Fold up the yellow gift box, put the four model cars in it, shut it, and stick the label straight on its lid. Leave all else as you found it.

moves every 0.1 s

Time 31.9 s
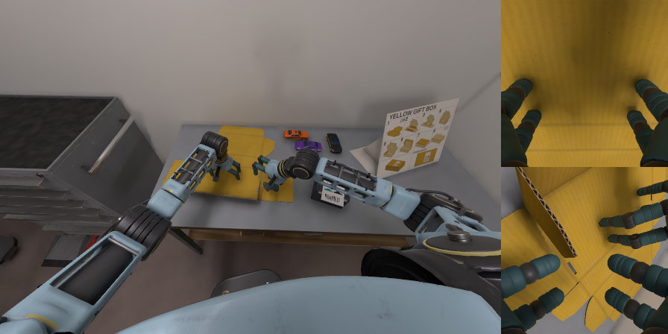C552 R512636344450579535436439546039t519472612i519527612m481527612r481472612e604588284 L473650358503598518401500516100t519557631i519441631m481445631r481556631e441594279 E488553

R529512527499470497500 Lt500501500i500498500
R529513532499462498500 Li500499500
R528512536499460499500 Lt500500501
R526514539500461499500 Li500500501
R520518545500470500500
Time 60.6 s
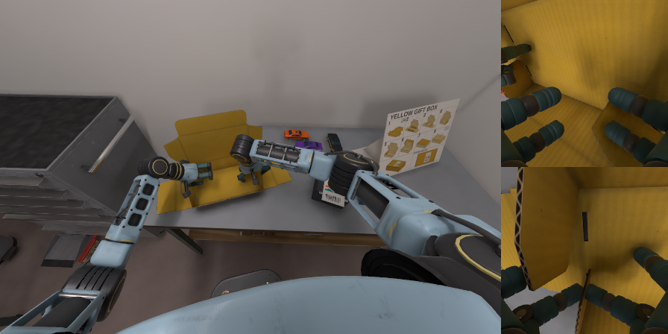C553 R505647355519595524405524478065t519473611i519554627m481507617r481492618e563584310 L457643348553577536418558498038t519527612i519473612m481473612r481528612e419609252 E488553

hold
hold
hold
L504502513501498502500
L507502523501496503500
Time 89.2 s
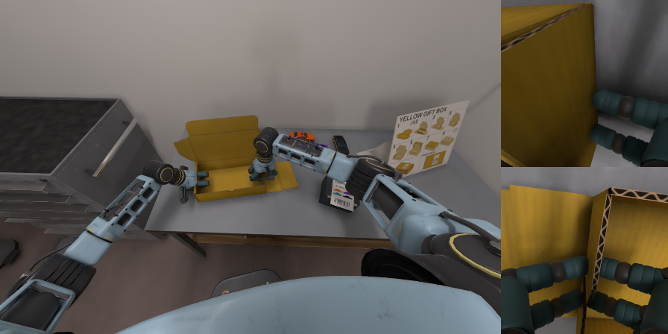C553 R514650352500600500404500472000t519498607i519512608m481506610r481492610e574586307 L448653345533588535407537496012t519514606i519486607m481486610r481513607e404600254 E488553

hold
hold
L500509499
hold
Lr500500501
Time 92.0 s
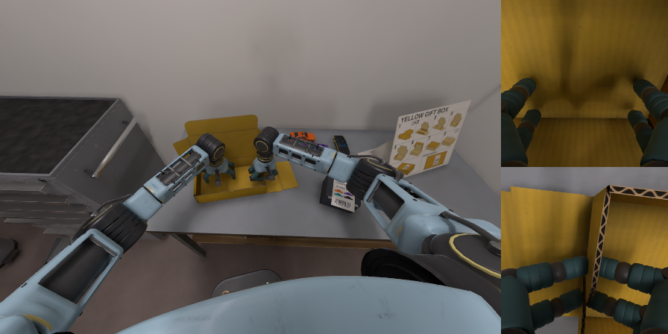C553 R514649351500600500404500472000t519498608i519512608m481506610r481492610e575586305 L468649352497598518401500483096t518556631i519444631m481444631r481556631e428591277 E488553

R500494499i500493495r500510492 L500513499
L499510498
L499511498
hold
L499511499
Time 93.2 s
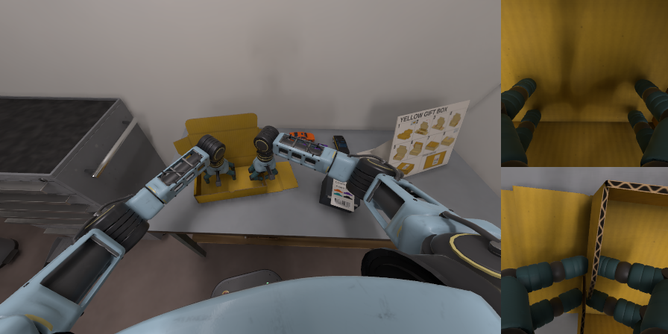C553 R514649351500600501404500472000t519496609i519513609m481507611r481491611e575585306 L468649353497598518401500484097t519557631i519445631m481444631r481556631e429591278 E488553

Rt500496500i500504500m500504500r500496500 Li500499501
Rt500487500i500510500m500511499r500491499
Rt500478502i500520508m500520500r500481500 L498511498t501497501
R499498500500502500500t500481503i500516507m500517501r500485501
R498495501500505500500i500506502 Lt501496500i500499500
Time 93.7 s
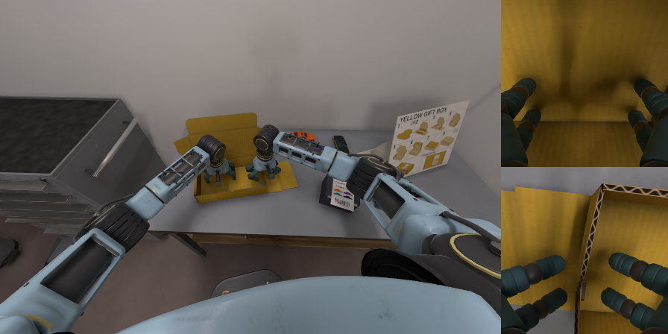C553 R514648352500600501404500473039t519475611i519530615m481525611r481474612e575585307 L468649353497598518401500484096t519557631i519444631m481444631r481556631e429591279 E488553

R497480502500507501500i500499497
R498459503499509502500i500497497r500499500
R505449503497506508500
R516453504494501517500
R526467504492495526500 Lt501497502
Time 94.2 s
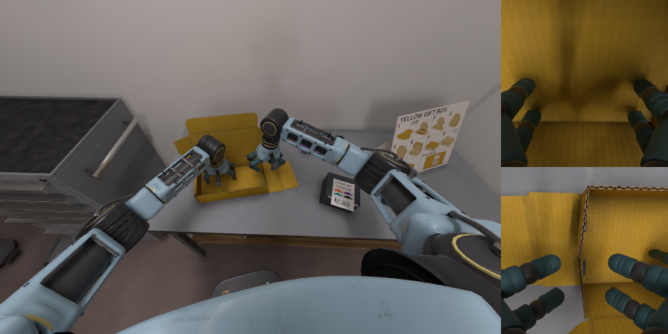C553 R516632353489599498403489481039t519473612i519528612m481527612r481473612e580582307 L468650353497598518401500484097t519556631i519443631m481444631r481556631e429591279 E488553

R533480505491492532500
R538490506491491534500
R542498507491491534500
R545507508493492529500
R547518508496495520500 Lt501496501
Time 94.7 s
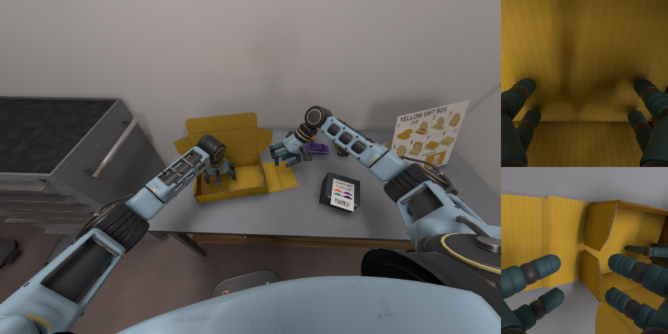C553 R530630355449584482420446473039t519473612i519528612m481527612r481473612e595582298 L468649353497598518401500484096t519557631i519444631m481444631r481556631e429591279 E488553

R547528508498497511500
R547534507
R538530506
R525520503 Lt501495501
hold
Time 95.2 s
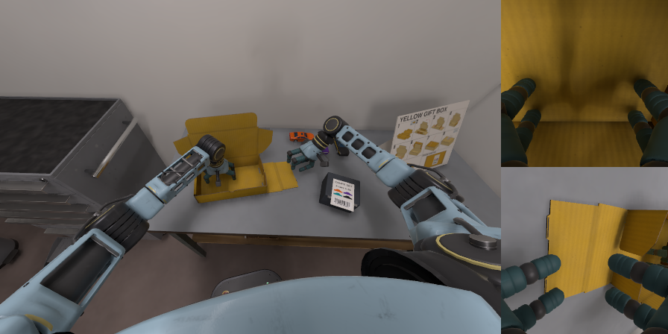C553 R546640357444580480424440473039t519473612i519528612m481527612r481473612e597584295 L468649353497598518401500484096t519557631i519444631m481444631r481556631e429591279 E488553

hold
Li500500501
Li500500501
R499501500
R498509500
R498517500
R498524500500500499500
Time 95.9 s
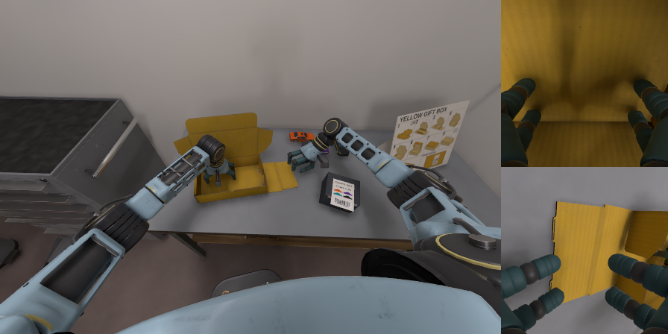C553 R546643357444581481424441473039t519473612i519528612m481527612r481473612e596584295 L468649353497598518401500484096t519556631i519444631m481444631r481556631e429591279 E488553

R498525499
R497521499500501499500
R496515499
R495509499
R493504499
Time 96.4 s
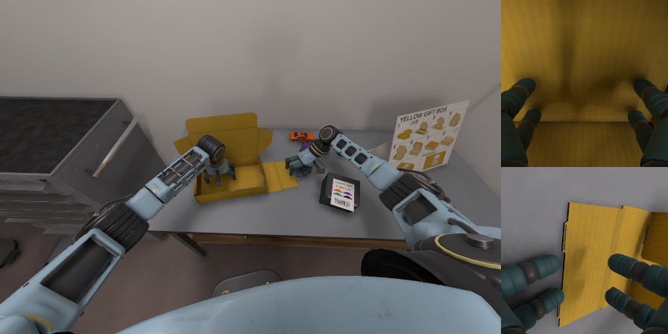C553 R545651357445581481423441473039t519473612i519528612m481527612r481473612e593587296 L468649353497598518401500484096t519556631i519444631m481444631r481556631e429591279 E488553

R493502499 Li500501501
R494500499501500500500
R496499499507500503500e511498492
R496497498515499505500
R496496497521499508500
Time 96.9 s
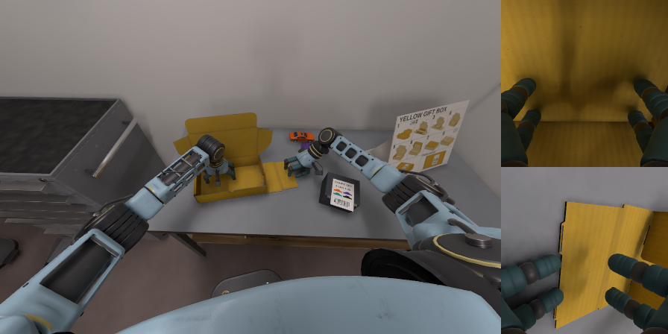C553 R544651357443581486424442470039t519473612i519528612m481527612r481472612e596587293 L468649353497598518401500484096t519557631i519444631m481444631r481556631e428591279 E488553

R496495497524499509500 Lt501494501
R496495497524500509500
R495496498523501509500
R494497500517507506500r500502498
R492499502510514503500
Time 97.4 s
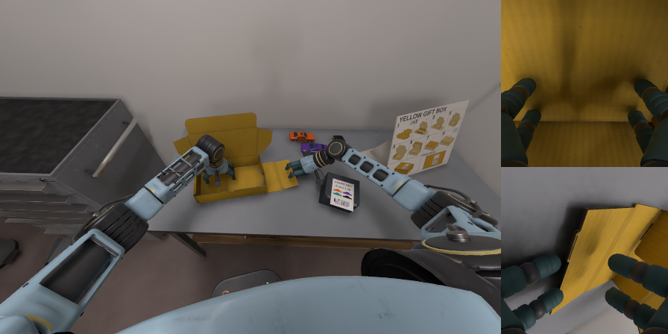C553 R543649357435575512429446454039t519473612i519528612m481527612r481472612e606586282 L467650353497598518401500484096t519557631i519444631m481444631r481556631e428591279 E488553

R491499503504520501500
R491500504501523501500
R491500504500524501500 Li500501500
R491499505499524501500 Lt500494502
R491496504495521502500
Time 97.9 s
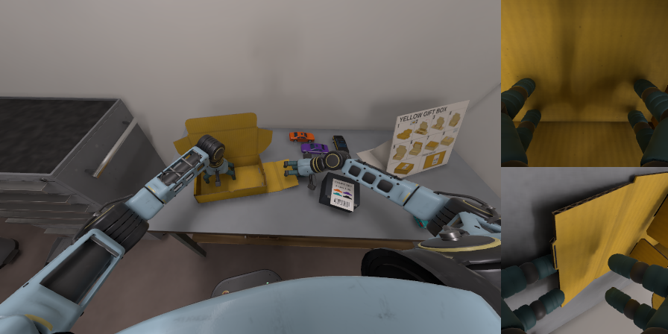C553 R541649359442574534418448476039t519473612i519528612m481527612r481473611e610584278 L468650353497598518401500484097t519556631i519444631m481444631r481556631e428591279 E488553

R492492504489517502500
R492489504484513503500
R492489503481510503500
R491490502480504503500r500500501 Lt501493502
R488490501480498503500r500499502
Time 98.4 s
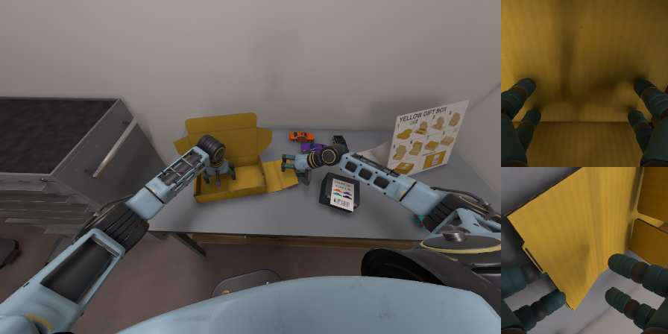C553 R540646360446579529418443502040t519472613i519528612m481527612r481475610e608584281 L468650353497598518401500483096t518557631i519444631m481444631r481556631e428591279 E488553

R485490500480492503500t500501499r500498503
R482489498481488503500t500502498r500497503
R479487496486484504500r500497503
R478484494492481505500r500499501
R476484492497479506500 Li500501501
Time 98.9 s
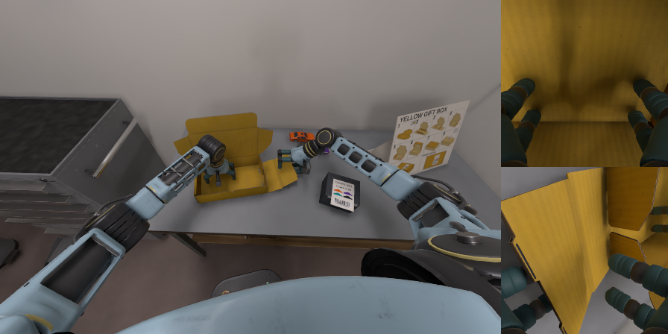C553 R534641358440580502420440502039t519473611i519528612m481527612r481472613e600587290 L468650353496598518401499484096t518556631i519443631m481444631r481556631e429591279 E488553

R475484491499480507500r500501499 Lt501493501
R475483493499485509500
R476481494498492512500
R476480496497497514500
R475481496497499516500t500499501 Li500502502
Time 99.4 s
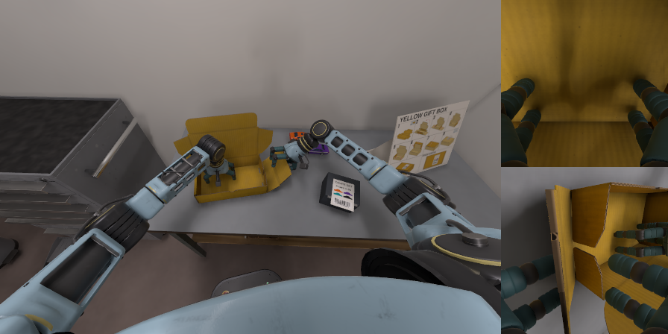C553 R524634355431571489430430489038t519473611i519528612m481527612r481473612e595588293 L468650353497598518401499484096t519556631i519443631m481444631r481556631e429591279 E488553

R475482496497500517500e494506499
R474483496497500518500
R473485496497500519500 Li500503501
R472487496497500519500
R471489495497500519500
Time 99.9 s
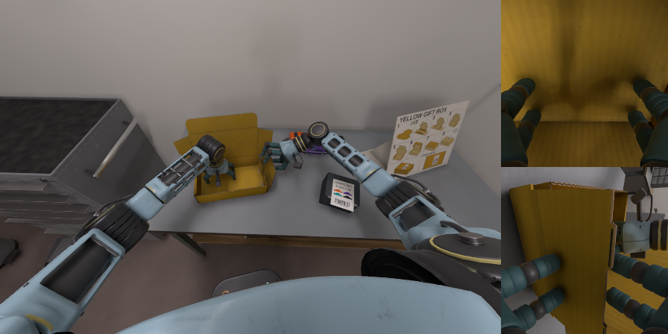C553 R513627354416552486449415492039t519472612i519528612m481527612r481473612e592592293 L468650353497598518401500484096t519556631i519443631m481444631r481556631e429591279 E488553

R471491495497500517500
R472495495498501514500
R474501496498501510500 Li500503501
R477508496
R481513497 Lt501493502i500503501
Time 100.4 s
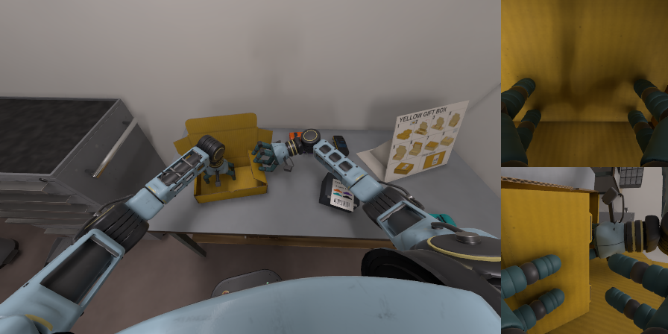C553 R503625352408535485465407495038t519473612i519528612m481527612r481473611e586597292 L468650353497598518401500484096t519556631i519444631m481444631r481556631e428591279 E488553

R493512499500500501500
R507509501r500499501
R516508502
R522508503
R523507503t500497501r500496502
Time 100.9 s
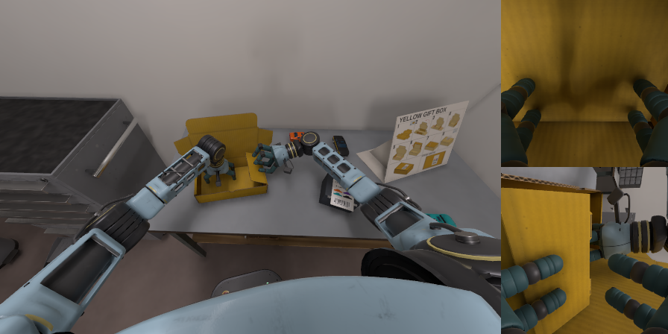C553 R505628352408535485465406495037t519474611i519528612m481527612r481474611e586598291 L468650353497598518401500484096t519556631i519443631m481444631r481556631e429591279 E488553

R522508503500500499500t500497501
R516513502500500498500t500497501r500496501 Li500504501
R510518501501500496500
R502520500501500491500
R495520499502500486500e502495505
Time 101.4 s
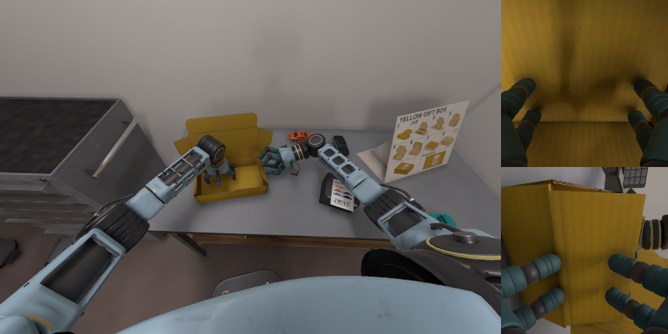C553 R512633353409538485462408494039t519472612i519528612m481527612r481472612e587597291 L468650353497598518401500484096t519556631i519444631m481444631r481556631e429591279 E488553

R492516500503500479500r500499500
R493513499505500474500r500500499
R494510499505500470500t500500499
R494510499505500468500
R494510499505500468500
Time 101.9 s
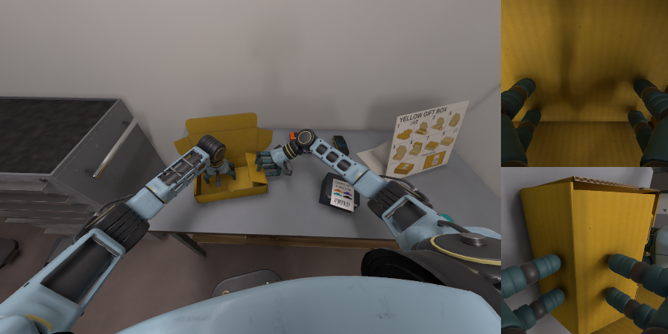C553 R510639353427568488433426489039t519473612i519527612m481527612r481473612e589592295 L468650353497598518401500484096t519556631i519444631m481444631r481556631e429591279 E488553

R495511500506500468500
R495513500506500468500
R496514500505500467500
R496514500505500467500m500501501 Li500504502
R498515500505500467500
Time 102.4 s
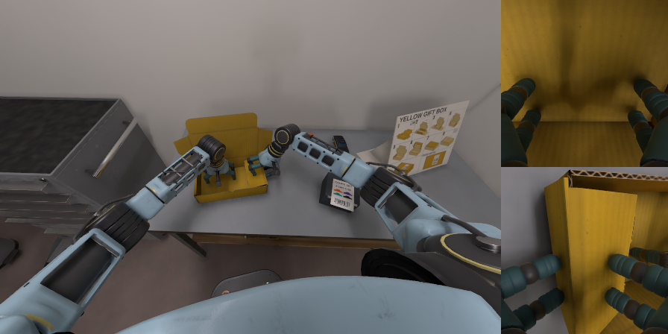C553 R509644353463593494408463485038t519473611i519527612m481527611r481473611e582588302 L468650353497598518401500484096t519556631i519444631m481444631r481556631e429591279 E488553

R499516500506500467500
R499517500505500469500t500499501
R499513500504500477500
R499508500502500486500r500499501 Li500505501
hold
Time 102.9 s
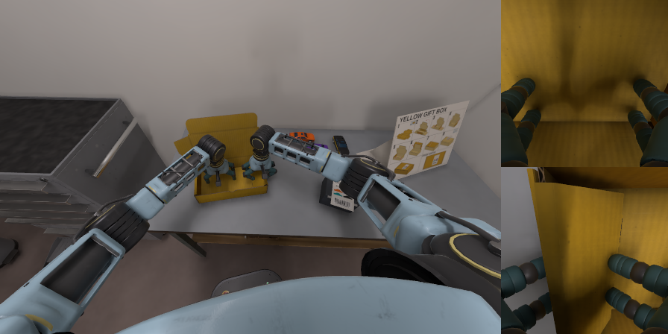C553 R510649353498600500401498484039t519472612i519527612m481527612r481473612e571586307 L468650353497598518401500484096t519556631i519443631m481444631r481556631e429591279 E488553

hold
hold
hold
R500505500r500509497
R501509501
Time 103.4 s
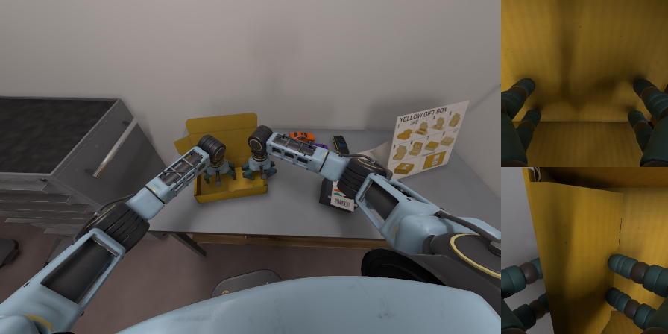C553 R510650353501600500401501484039t519472612i519527612m481527612r481473612e570586308 L468650353497598518401500484096t519556631i519443631m481444631r481556631e429591279 E488553

R502512501t500503499i500496499m500496499r500503499
R502513501t500509496i500487494m500486494r500510495
R503511500t500514492i500479488m500479488r500517490 Li500505502
R504507500t500513492i500481487m500481487r500519488
R502503500t500514491i500484489m500483488r500519486
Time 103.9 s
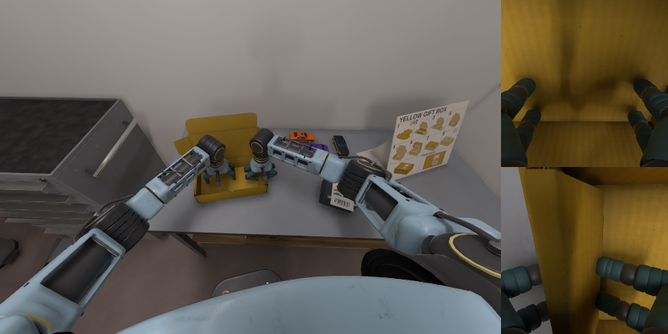C553 R511653353501600501401501484017t519481607i519515606m481515606r481482607e570587307 L468650353497598518401500484096t519556631i519444631m481444631r481556631e429591279 E488553

R502501500t500511493i500487492m500486491r500517488
R500499500t500508495i500491496m500491495r500513492 Lt500492501i500505501
R499498499t500506496i500496501m500496500r500510496
R500498500t500504498i500500503m500499502r500506498
Rt500502499i500502503m500501503r500504499
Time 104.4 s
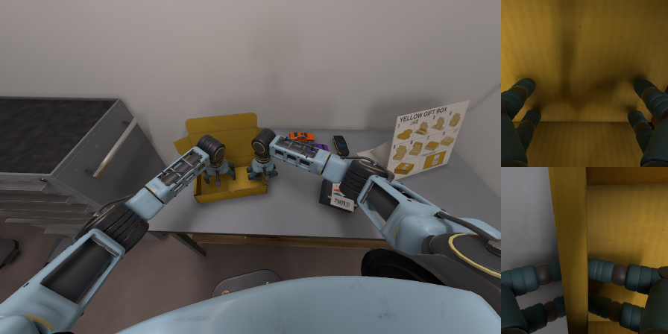C553 R513653354501600500401501484005t519487606i519508604m481508604r481488606e571587307 L468650353497598518401500484096t518556631i519444631m481444631r481556631e429591279 E488553

Rt500500501i500503503m500503503r500502500
Rt500499500i500503503m500503502r500501500 Lt501492502i500506502
Rt500499500i500503502m500503502r500499500
Rt500499501m500504502r500499501
Rt500498502i500502501m500502501r500498502
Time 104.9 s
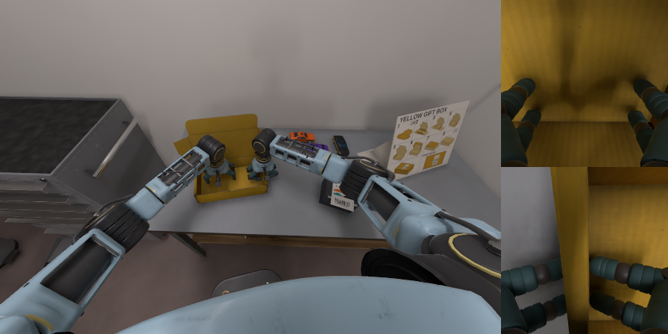C553 R513653354501600500401501484010t519486607i519512608m481513608r481486607e572587307 L468650353497598518401500484096t518556631i519443631m481444631r481556631e429591279 E488553

Rt500500501i500500501m500500501r500500501
R500500500500500501500t500501500i500499500m500498499r500501500
R500500501503499506500t500505497i500493496m500493496r500507496
R500500502507499513500t500509493i500488490m500487490r500513490
R499499503512498520500t500511492i500485488m500485488r500516487 Lt501492502i500507502
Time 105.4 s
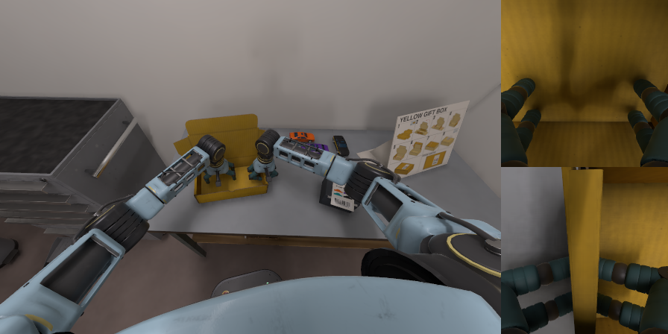C553 R513653354493600504402494483004t519489606i519509606m481509606r481489607e575588305 L468650353497598518401500484096t519556631i519443631m481444631r481556631e429591279 E488553

R498497504516497526500t500508494i500488490m500488490r500514489e546503478
R498496504518495530500t500506496i500490492m500489491r500513490
R497496505518494530500t500505498i500490493r500512491
R498499504514495523500i500490493m500489489r500511490
R498504504t500504499m500489488r500511491
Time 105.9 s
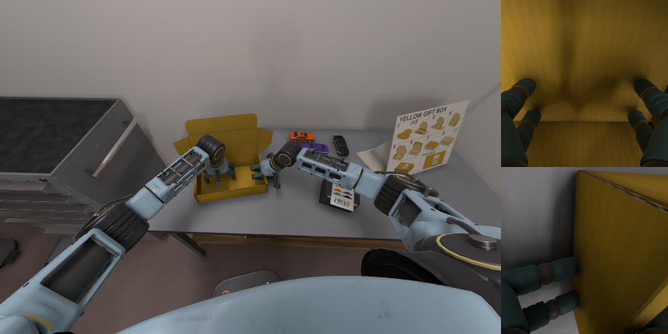C553 R511652356459589522410465474005t519489605i519511607m481510610r481489608e590589297 L468649353497598518401500483096t519556631i519444631m481444631r481556631e428591279 E488553

R498508503i500490493m500489487
R497512502503499503500t500503499r500510491
R497513502t500503500m500489486r500510492
Rt500504498m500490489
hold
Rt500506497i500489492m500489488r500511492
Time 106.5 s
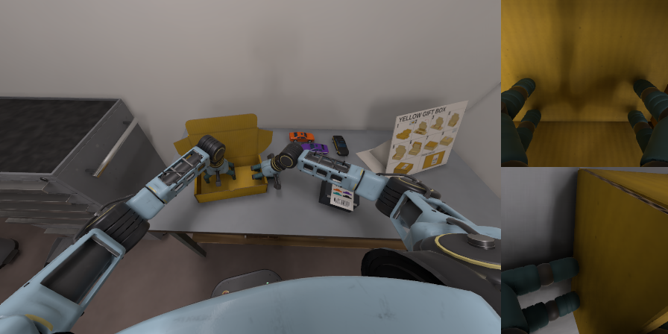C552 R511653356457588523411464473006t519489606i519511606m481510609r481489606e591589296 L468650354497598519401500483096t518556631i519444631m481444631r481556631e429591280 E488553

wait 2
Rt500503498i500493496m500493494r500506496 Li500507501
Rt500501500i500499500m500499500r500501500
Rt500498500i500502500m500502500r500498500
Rt500497500i500503500m500503499r500497500
Rt500498500m500502499 Li500508502
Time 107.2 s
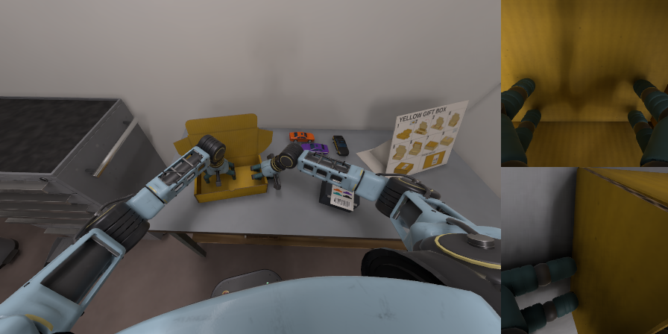C552 R511653356456587523411463472011t519486606i519513607m481512609r481486606e591590296 L468649354496598519401500483096t518556631i519444631m481444631r481556631e429591280 E488553

Lt502491502
hold
R499510501r500500501
R498510501
Rt500501499
hold
Lt502492502
R499509501t500501498
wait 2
R499505501500501498500t500496499i500505500m500507500r500495501
R499500501498501496500t500484507i500517507m500518505r500483508 L499511498i500509503
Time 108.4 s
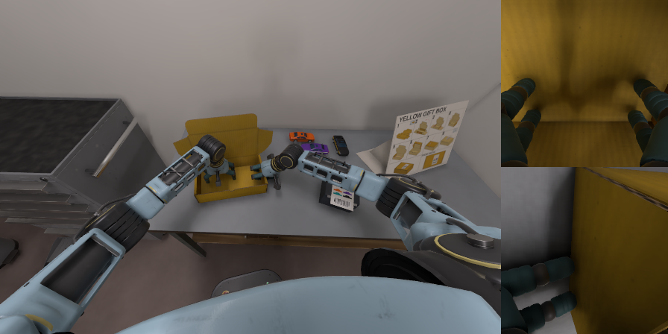C552 R510653356456587523412462472015t519484607i519515607m481514609r481485607e592590296 L468649354496598519401499484096t519556631i519444631m481444631r481556631e429591280 E488553

R499495500495502492500t500473519i500533519m500527516r500467520
R500489499492503488500i500533518m500522515r500477517 L499510498
R502481497482503483500t500477515i500517511r500488510 L499504498
R503472496474502479500t500478508i500501503 L499495498i500509502
R500453495478502479500t500481504 L499480498t501492501
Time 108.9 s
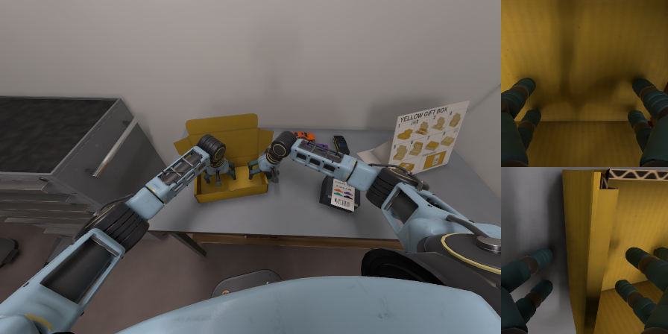C553 R511647355472596509405474481072t519458626i519546626m481541625r481458626e585587301 L468649353497598518401500484094t520554632i519444632m481444631r481556631e429591278 E488553

R496436494487501480500t500496501i500495500 L499462498i500508501
R498438494495500487500t500505499 L499444497t499503499i500499499
R502450496499500495500t500507498 L498437496t499507499i500494498
R504470498t500505499 L493445492t499507499i500493498
R504485500t500502499 L488459489t499504499
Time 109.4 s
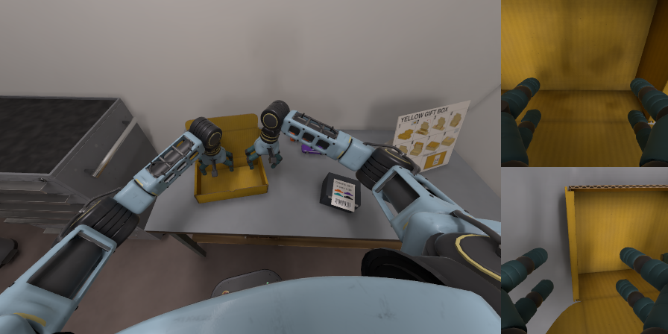C553 R512626353487599499402487484067t519458626i519541626m481541625r481459626e580579308 L468630351497598519401500483091t519554632i519447632m481444631r481556631e425587280 E488553

R502495500499500500500 L488476489
L491488492
hold
hold
hold
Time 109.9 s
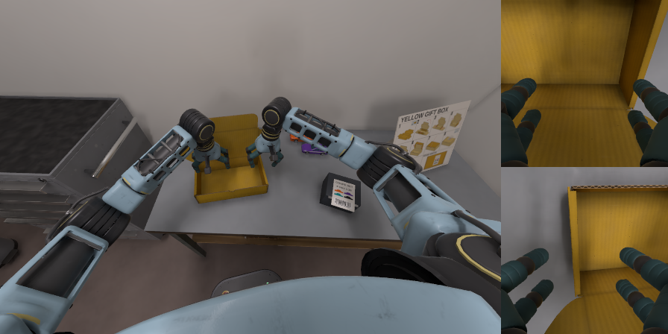C553 R512625353487599498402487484066t519459625i519541626m481541625r481459626e580578308 L465624348497598519401500483095t518556631i519445631m481444631r481556631e421586279 E488553

hold
hold
R499500498
R499499497
hold
hold
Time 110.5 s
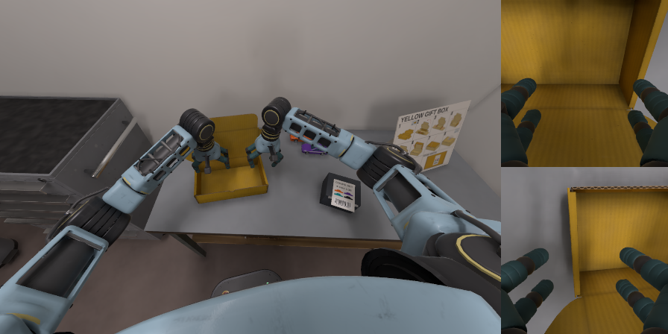C553 R512625352487599498402487484066t519459625i519541626m481541625r481459626e580578308 L465624348497598519401500483095t518556631i519444631m481444631r481556631e421586279 E488553

R500500498
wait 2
Rt500499501i500501501m500501501r500499501
Rt500493504i500507503m500507504r500493503
Rt500485505i500515505m500516505r500485505
Rt500483505i500521504m500517505r500479504
Rt500485502i500514503m500515503r500486503
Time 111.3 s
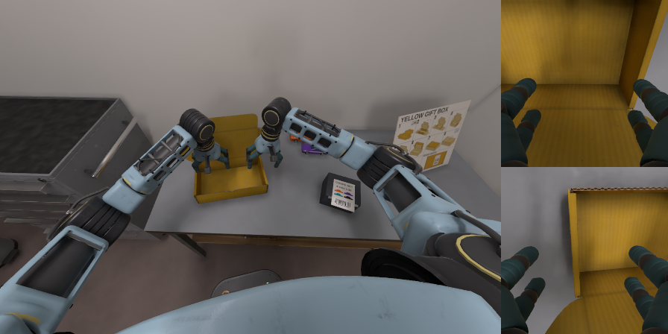C553 R512625352487599498402487484095t519444631i519555631m481555630r481445631e581578308 L465624348497598519401500483095t518556631i519444631m481444631r481556631e421586279 E488553

Rt500490500i500511500m500511500r500489500
Rm500507500
hold
hold
R525500491500508499500t500513500i500487500m500488500r500513500
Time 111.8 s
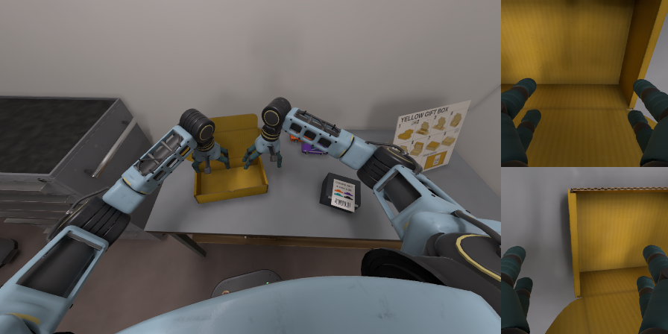C553 R512625352487599498402487484112t519435631i519565631m481566631r481435631e581578308 L465624348497598519401500483095t518556631i519444631m481444631r481556631e421586279 E488553

R549500483501516498500m500488500r500513500
R571500477501522497500t500511500i500488500m500489499r500512500
R578500474501524496500t500511500i500489500m500490499r500511500e564484462
R580500474501525496500t500512500i500488500m500489500r500512500
R579500474501525495500t500511500i500488500m500488500r500512500
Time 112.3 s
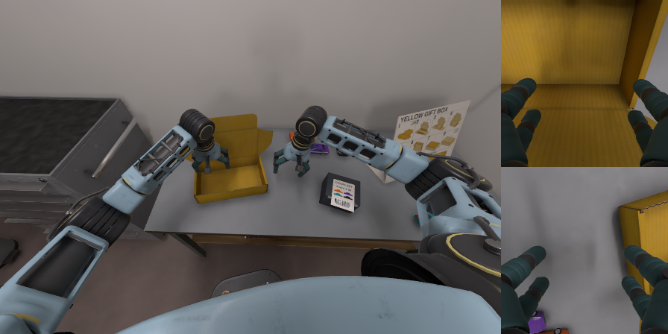C553 R539626344491600504401490514073t519456631i519545631m481547631r481455631e602575296 L464624349497598519401500483095t518556631i519444631m481444631r481556631e420586279 E488553

R579500473500525495500t500502500i500496500m500495500r500504500
R579500473500526495500t500511499i500482499m500481499r500518499
R579499473500526495500t500503500i500496500m500496500r500504500
R579499474500526495500t500513499i500482498m500483498r500518498
R579500474501525496500t500497500i500505500m500504500r500495500
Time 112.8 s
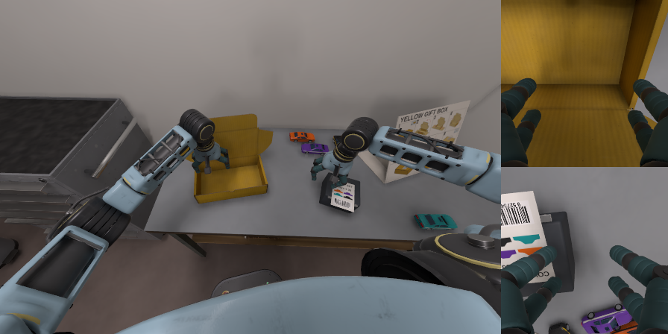C553 R571626334499600507412496548046t519468631i519530631m481531631r481470631e620558276 L464624349497598519401500483095t518556631i519444631m481444631r481556631e420586279 E488553

R579500474501525496500
R579501474501525496500
R579501474501525495500e502455463
R579503474501526495500
R578503474501526495500
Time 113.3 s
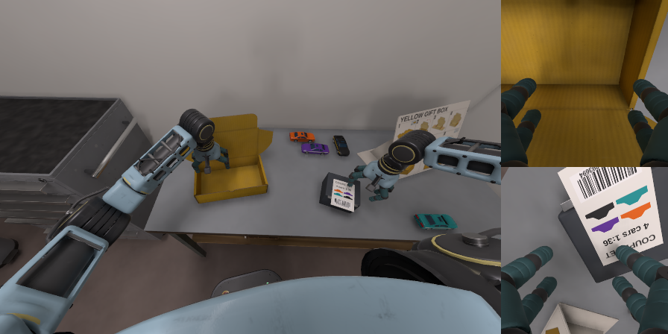C553 R604627324506600507434499575061t519461631i519538631m481539631r481461631e624536259 L464624349497598519401500483095t518556631i519444631m481444631r481556631e420586279 E488553

R578504474501526496500
R578504474501525495500
R579504474501525495500
R579504474501525495500
R578504474501525495500
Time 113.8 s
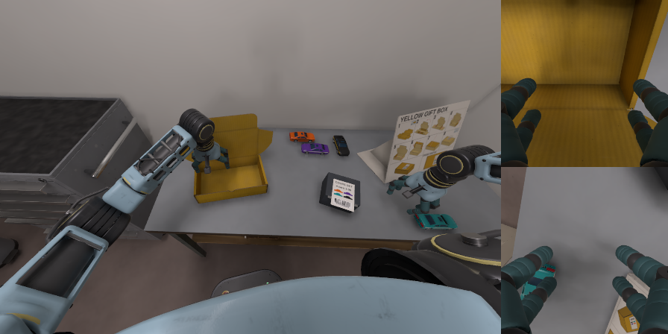C553 R635629314514599505464500593061t519461631i519539631m481539631r481461631e622528252 L464624349497598519401500483095t518556631i519444631m481444631r481556631e420586279 E488553

R578504474501525495500
R578504474501525495500
R574504476501524495500
R553503482501518496500
R529501490
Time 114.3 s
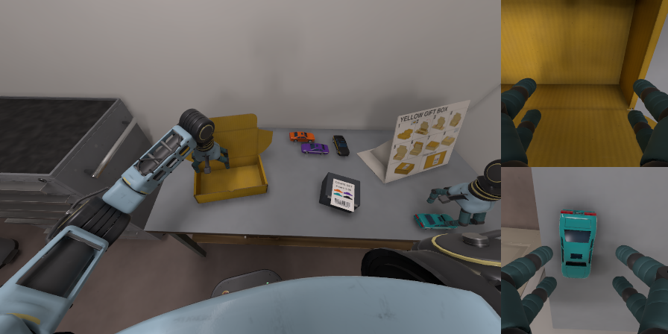C553 R663631306520598501495500600061t519461631i519539631m481539631r481461631e623530252 L464624349497598519401500483095t518556631i519444631m481444631r481556631e420586279 E488553

R510500495
hold
hold
hold
R498504496500502500500t500498500i500502500m500502500r500498500
